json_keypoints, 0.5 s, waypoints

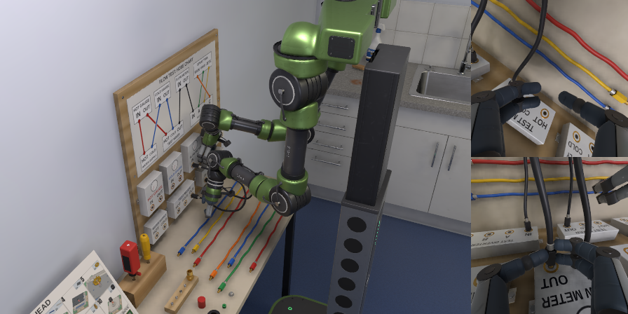R 530 -56 1053, 18 17 -97, -6 99 16, 6, tips 0 -10 126, 12 13 131, -12 14 132. L 456 96 948, 39 -20 -90, -39 85 -36, 24, tips 0 21 130, 12 -20 130, -12 -20 130. Base. Camera -260 1354 2106, 36 -76 -54, -91 -42 -1
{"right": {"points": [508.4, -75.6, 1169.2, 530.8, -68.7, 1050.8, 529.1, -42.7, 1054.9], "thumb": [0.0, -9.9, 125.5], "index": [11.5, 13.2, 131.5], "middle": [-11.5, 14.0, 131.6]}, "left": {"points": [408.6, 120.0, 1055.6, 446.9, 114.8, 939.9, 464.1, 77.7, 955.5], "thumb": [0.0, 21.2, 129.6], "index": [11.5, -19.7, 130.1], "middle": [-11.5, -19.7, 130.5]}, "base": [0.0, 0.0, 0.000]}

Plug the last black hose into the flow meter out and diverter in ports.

{"right": {"points": [524.1, -75.3, 1170.2, 546.5, -65.2, 1052.3, 545.2, -45.5, 1055.4], "thumb": [0.0, 6.0, 114.6], "index": [11.5, -4.9, 120.5], "middle": [-11.5, -4.0, 120.6]}, "left": {"points": [409.8, 120.0, 1055.1, 447.9, 114.9, 939.4, 465.2, 77.6, 955.1], "thumb": [0.0, 21.6, 129.5], "index": [11.5, -20.4, 130.5], "middle": [-11.5, -20.3, 130.7]}}
